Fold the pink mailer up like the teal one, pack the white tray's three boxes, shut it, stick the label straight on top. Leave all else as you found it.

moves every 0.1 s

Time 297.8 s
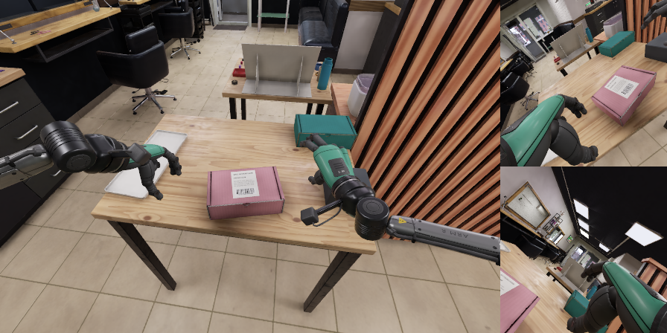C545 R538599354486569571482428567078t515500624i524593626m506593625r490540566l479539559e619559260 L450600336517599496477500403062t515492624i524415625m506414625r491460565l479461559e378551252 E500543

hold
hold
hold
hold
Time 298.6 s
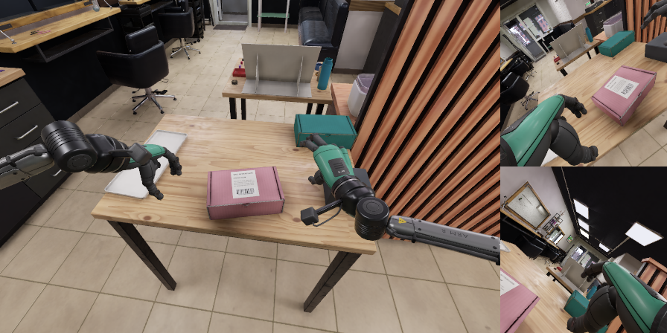C545 R538599354486569571482428567078t515500624i524593626m506593625r490540566l479539559e619559260 L450600336516599496477500403062t515492624i524415625m506414625r491460565l479461559e378552252 E500543

done
